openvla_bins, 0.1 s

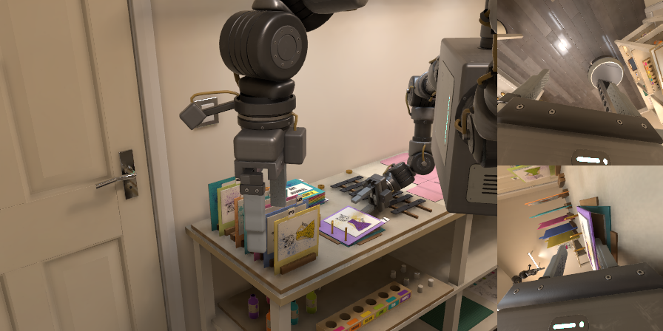R 339 133 1530, -77 47 -42, 25 84 48, 51. L 24 64 604, 4 93 35, 25 -35 90, 110. Base. Camera 1521, -4 -93 -35

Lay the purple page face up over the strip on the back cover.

130 127 129 128 128 128 119 128 128 128 128 128 128 255 128 128 128
